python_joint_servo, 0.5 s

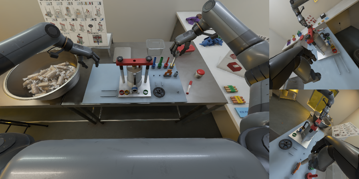R joints 60 58 -43 70 111 -87 -69, 633 -276 246, 0 0 -100, 0 100 0, 22, tips 17 26 123, 25 64 125, 6 64 124, -13 42 57. L joints 43 80 -40 106 111 -63 -43, 549 258 233, 0 0 -100, -31 95 0, 42, tips 17 -17 123, 26 -77 124, 6 -76 124, -13 -41 66. Torso joints 771. Base. Head 0 58. Camera 119 -1 651, 52 0 -85, -1 -100 0
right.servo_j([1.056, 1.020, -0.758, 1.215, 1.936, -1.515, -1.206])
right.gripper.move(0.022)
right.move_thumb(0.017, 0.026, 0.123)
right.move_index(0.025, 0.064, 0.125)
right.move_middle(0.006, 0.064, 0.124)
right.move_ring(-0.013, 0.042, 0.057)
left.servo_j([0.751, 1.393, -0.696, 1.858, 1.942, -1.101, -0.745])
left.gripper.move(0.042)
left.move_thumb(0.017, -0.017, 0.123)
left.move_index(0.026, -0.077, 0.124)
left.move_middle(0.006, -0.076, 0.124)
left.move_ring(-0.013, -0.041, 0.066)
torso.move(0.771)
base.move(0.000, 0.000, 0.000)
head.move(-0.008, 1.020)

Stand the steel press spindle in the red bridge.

right.servo_j([1.243, 0.891, -0.755, 1.223, 1.943, -1.631, -1.089])
right.gripper.move(0.007)
right.move_thumb(0.018, 0.042, 0.119)
right.move_index(0.024, 0.056, 0.122)
right.move_middle(0.006, 0.056, 0.121)
right.move_ring(-0.013, 0.041, 0.058)
left.servo_j([0.750, 1.395, -0.694, 1.859, 1.944, -1.100, -0.746])
left.move_thumb(0.017, -0.018, 0.123)
left.move_index(0.027, -0.077, 0.124)
base.move(0.000, 0.000, 0.001)
